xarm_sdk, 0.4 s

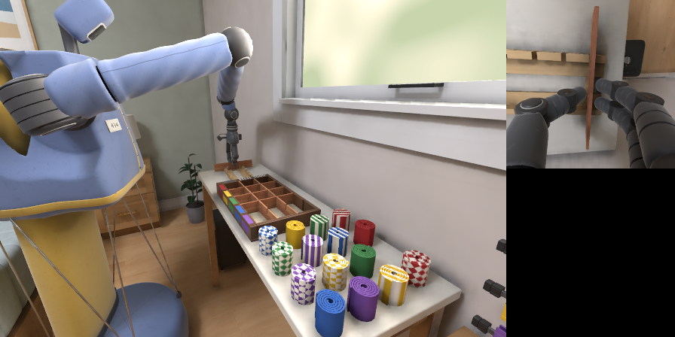R 568 378 53, -2 6 -100, -19 98 7, 12, tips 0 -18 176, 15 17 178, -15 17 178. Base. Camera 530 -929 434, 11 94 -31, 99 -12 -3
arm.set_servo_cartesian([568.3, 378.0, 53.4, 176.2, -0.3, -168.9])
arm.set_gripper_position(68)
arm.move_thumb(0.0, -17.7, 176.1)
arm.move_index(15.2, 16.6, 177.9)
arm.move_middle(-15.2, 17.4, 178.1)
base.move(0.0, 0.0, 0.0)

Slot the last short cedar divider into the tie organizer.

arm.set_servo_cartesian([568.4, 378.4, 50.4, 176.1, 0.0, -168.9])
arm.set_gripper_position(59)
arm.move_thumb(0.0, -15.9, 176.2)
arm.move_index(15.2, 14.2, 177.9)
arm.move_middle(-15.2, 14.9, 178.1)
